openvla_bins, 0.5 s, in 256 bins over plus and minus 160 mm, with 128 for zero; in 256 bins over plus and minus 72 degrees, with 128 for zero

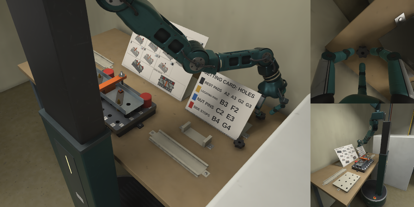R 446 25 1083, -1 76 65, -93 -25 28, 46, tips 0 -31 152, 27 16 153, -27 16 153. Base. Camera 776, 1 -76 -66

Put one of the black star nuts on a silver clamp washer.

127 143 142 128 128 128 79 128 128 128 128 128 128 128 128 128 128 128 128
